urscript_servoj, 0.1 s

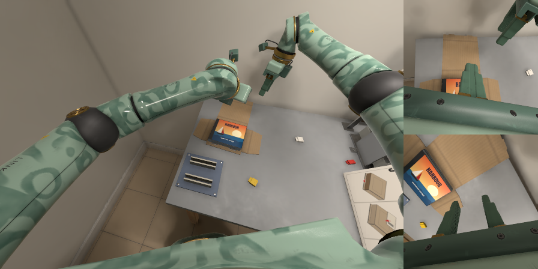R joints 84 36 -66 51 -139 119 -70, 604 -339 162, -5 16 -99, 67 -73 -15, 40. L joints 79 -7 -78 75 59 -72 -117, 553 -201 198, 55 -49 -68, -66 -75 1, 0. Torso joints 339. Base. Head -9 53. Camera 139 -11 547, 59 -9 -80, -15 -99 0
servoj([1.4583, 0.6280, -1.1497, 0.8885, -2.4307, 2.0715, -1.2165]) # right
rq_move(163) # right
servoj([1.3707, -0.1204, -1.3630, 1.3106, 1.0219, -1.2566, -2.0396]) # left
rq_move(255) # left
set_torso([0.339])
set_base([0.000, 0.000, 0.0000])
set_head([-0.1499, 0.9317])

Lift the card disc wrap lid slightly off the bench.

servoj([1.5105, 0.5925, -1.2228, 0.8377, -2.4638, 2.0535, -1.3450]) # right
servoj([1.3706, -0.1200, -1.3628, 1.3108, 1.0222, -1.2560, -2.0404]) # left
rq_move(254) # left
set_base([0.000, 0.000, 0.0004])
